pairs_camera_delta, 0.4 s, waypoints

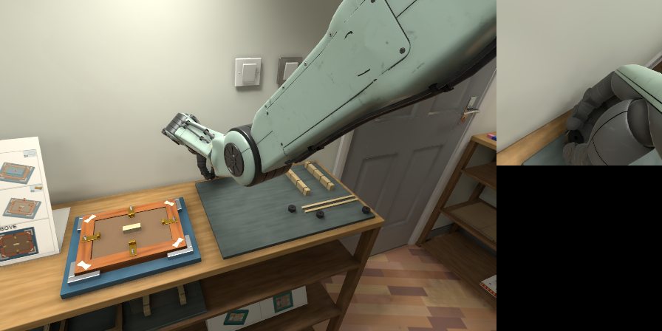R -129 28 966, -8 80 59, 66 -40 63, 15, tips 20 40 148, 31 74 150, 8 73 150, -13 49 72. Base. Camera 588, 5 -85 -52

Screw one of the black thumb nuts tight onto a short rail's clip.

position x=+1 y=-11 z=-7 rotation rx=-0.1 ry=+0.2 rz=+0.5 grip=-15 thumb thumb_x=+1 thumb_y=+17 thumb_z=-5 index index_x=-2 index_y=-9 index_z=-3 middle middle_x=+0 middle_y=-8 middle_z=-3 ring ring_x=+0 ring_y=+2 ring_z=-5 | base forward=+0 left=+0 turn_left=+0.0
